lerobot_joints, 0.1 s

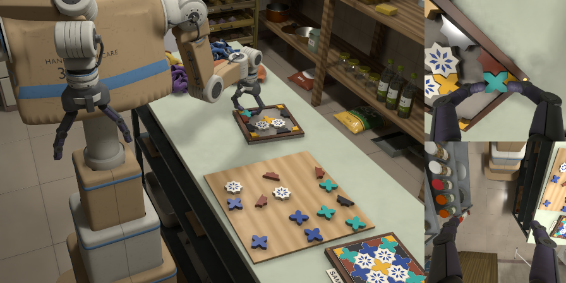R joints 130 -3 -110 72 -83 44 70, 401 -83 1239, 0 0 -100, 0 100 0, 126, tips 0 -74 146, 0 74 147. L joints -5 10 122 84 -5 -95 -82, -154 590 827, 0 0 -100, -83 -56 0, 34, tips 0 27 130, 0 -24 131. Torso joints 632. Base. Camera 1271 -207 1843, -74 34 -58, 41 91 0
{"right_j1.pos": 129.6, "right_j2.pos": -2.7, "right_j3.pos": -110.4, "right_j4.pos": 71.7, "right_j5.pos": -83.4, "right_j6.pos": 44.1, "right_j7.pos": 69.7, "right_grip.pos": 100, "right_thumb_x.pos": 0.0, "right_thumb_y.pos": -74.4, "right_thumb_z.pos": 146.1, "right_index_x.pos": 0.0, "right_index_y.pos": 73.6, "right_index_z.pos": 146.7, "left_j1.pos": -5.2, "left_j2.pos": 9.9, "left_j3.pos": 121.7, "left_j4.pos": 84.4, "left_j5.pos": -5.0, "left_j6.pos": -95.5, "left_j7.pos": -81.9, "left_grip.pos": 27, "left_thumb_x.pos": 0.0, "left_thumb_y.pos": 26.7, "left_thumb_z.pos": 129.5, "left_index_x.pos": 0.0, "left_index_y.pos": -23.8, "left_index_z.pos": 131.1, "t1.pos": 632.2, "forward.pos": 0.0, "left.pos": 0.0, "turn_left.pos": 0.0}

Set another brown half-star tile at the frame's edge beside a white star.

{"right_j1.pos": 129.6, "right_j2.pos": -2.7, "right_j3.pos": -110.4, "right_j4.pos": 71.7, "right_j5.pos": -83.4, "right_j6.pos": 44.1, "right_j7.pos": 69.7, "right_grip.pos": 100, "right_thumb_x.pos": 0.0, "right_thumb_y.pos": -74.4, "right_thumb_z.pos": 146.1, "right_index_x.pos": 0.0, "right_index_y.pos": 73.6, "right_index_z.pos": 146.7, "left_j1.pos": -4.8, "left_j2.pos": 9.9, "left_j3.pos": 121.5, "left_j4.pos": 87.1, "left_j5.pos": -5.0, "left_j6.pos": -98.0, "left_j7.pos": -81.7, "left_grip.pos": 27, "left_thumb_x.pos": 0.0, "left_thumb_y.pos": 25.7, "left_thumb_z.pos": 129.5, "left_index_x.pos": 0.0, "left_index_y.pos": -24.3, "left_index_z.pos": 131.0, "t1.pos": 632.2, "forward.pos": 0.0, "left.pos": 0.1, "turn_left.pos": 0.0}
